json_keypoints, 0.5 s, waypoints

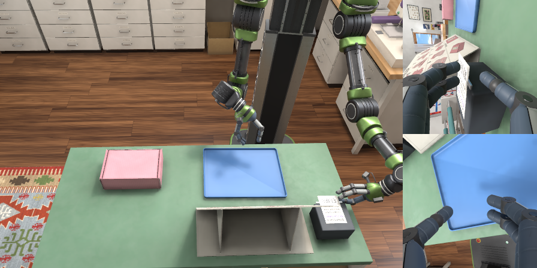R 524 -155 971, 43 32 -84, -5 -92 -38, 48, tips 0 -33 145, 12 32 147, -12 32 147. L 728 204 928, 16 -94 -31, -5 30 -95, 27, tips 0 23 145, 12 -22 147, -12 -22 147. Base. Camera 1432 -247 1971, -67 -9 -74, -14 99 1
{"right": {"points": [471.5, -193.5, 1072.3, 525.3, -123.2, 984.5, 522.0, -185.9, 958.5], "thumb": [0.0, -33.0, 145.2], "index": [11.5, 32.1, 147.1], "middle": [-11.5, 32.1, 146.5]}, "left": {"points": [708.9, 316.3, 965.0, 727.1, 211.0, 905.4, 729.7, 196.6, 950.4], "thumb": [0.0, 22.8, 145.1], "index": [11.5, -21.6, 146.9], "middle": [-11.5, -21.6, 146.6]}, "base": [0.0, 0.0, 0.000]}

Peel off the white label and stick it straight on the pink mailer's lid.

{"right": {"points": [471.8, -193.1, 1072.1, 525.6, -123.1, 984.0, 522.2, -185.7, 958.3], "thumb": [0.0, -33.0, 145.1], "index": [11.5, 31.7, 147.1], "middle": [-11.5, 32.7, 145.9]}, "left": {"points": [711.4, 299.4, 964.5, 729.8, 194.3, 904.8, 732.3, 179.9, 949.7], "thumb": [0.0, 23.1, 145.2], "index": [11.5, -21.5, 146.9], "middle": [-11.5, -22.0, 146.7]}, "base": [0.1, 0.0, 0.000]}
